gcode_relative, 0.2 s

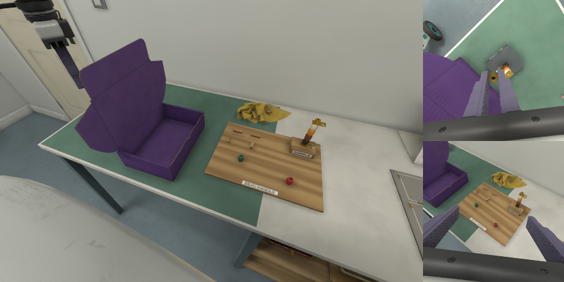R 396 -168 428, 57 52 -64, 61 -78 -9, 128. L 407 627 280, -1 0 -100, 45 89 0, 16. Base. Head 27 47. Camera 141 36 555, 61 31 -73, 45 -89 0

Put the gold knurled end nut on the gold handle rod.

T2 G91 G1 X4.0 Y1.2 Z-44.4 A0.0 B-0.4 C5.3 S0.4
